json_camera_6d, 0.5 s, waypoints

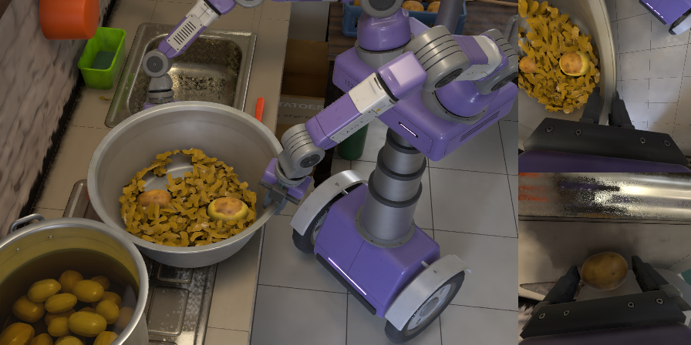R -244 -65 1814, 7 96 25, 99 -10 12, 94. L 32 72 1534, -24 55 80, 87 48 -7, 19. Camera 2184, 2 -65 -76
{"right": {"position": [-0.244, -0.065, 1.814], "rotation": [-0.139, -0.243, 0.960, 0.988, -0.102, 0.117], "gripper": 0.094}, "left": {"position": [0.032, 0.072, 1.534], "rotation": [0.423, -0.680, 0.599, 0.873, 0.484, -0.066], "gripper": 0.019}}

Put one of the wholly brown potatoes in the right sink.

{"right": {"position": [-0.244, -0.064, 1.815], "rotation": [-0.138, -0.243, 0.960, 0.988, -0.101, 0.117], "gripper": 0.049}, "left": {"position": [0.031, 0.071, 1.533], "rotation": [0.411, -0.686, 0.600, 0.880, 0.471, -0.063], "gripper": 0.000}}
